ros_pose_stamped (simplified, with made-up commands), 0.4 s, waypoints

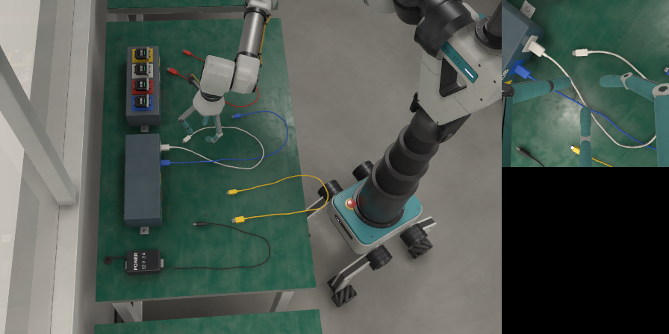R 556 -347 101, 12 -8 -99, -93 33 -15, 45, tips 0 -29 200, 25 14 200, -25 15 199. Base. Camera 941 398 1544, -28 -35 -89, -85 52 6
pose: {position: {x: 0.5562, y: -0.3467, z: 0.1010}, orientation: {x: -0.574, y: 0.816, z: -0.070, w: 0.027}}
gripper: {position: 0.0447}
thumb: {thumb_x: 0.0000, thumb_y: -0.0285, thumb_z: 0.2000}
index: {index_x: 0.0250, index_y: 0.0142, index_z: 0.1997}
middle: {middle_x: -0.0248, middle_y: 0.0148, middle_z: 0.1994}
base: {forward: 0.0000, left: 0.0000, turn_left: 0.000}

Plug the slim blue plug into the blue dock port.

pose: {position: {x: 0.4157, y: -0.3807, z: 0.0740}, orientation: {x: -0.607, y: 0.786, z: 0.093, w: -0.072}}
gripper: {position: 0.0448}
thumb: {thumb_x: 0.0000, thumb_y: -0.0286, thumb_z: 0.1999}
index: {index_x: 0.0252, index_y: 0.0142, index_z: 0.1996}
middle: {middle_x: -0.0249, middle_y: 0.0149, middle_z: 0.1994}
base: {forward: 0.0001, left: 0.0001, turn_left: 0.000}
